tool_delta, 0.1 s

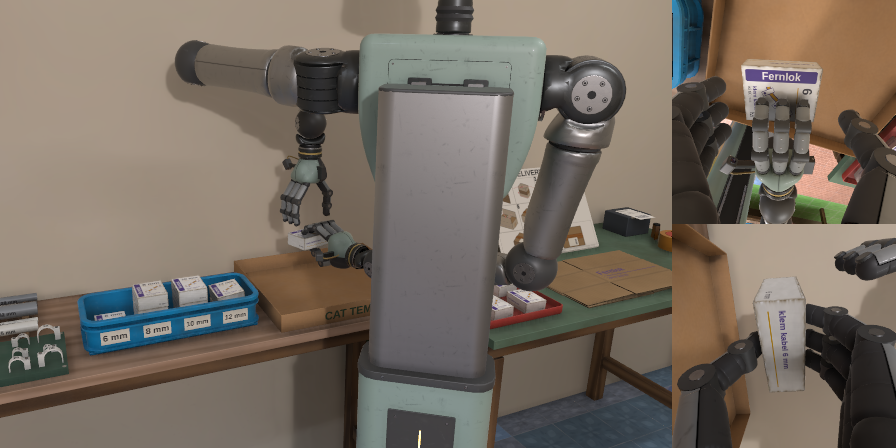R -48 521 1517, -69 0 73, 0 -100 0, 28, tips 0 -23 144, 23 22 146, 0 22 146, -23 22 146. L -60 455 1531, -1 100 0, 74 1 67, 98, tips 0 59 146, 23 -56 147, 0 -57 147, -23 -57 147. Base. Camera 1488, 1 30 95, 100 -2 0

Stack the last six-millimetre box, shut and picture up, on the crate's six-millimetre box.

R500500500500500500485t500506498i500496499m500497499r500497499 L498498520500498497501t500500500i500500500m500500500r500500500 B500500500
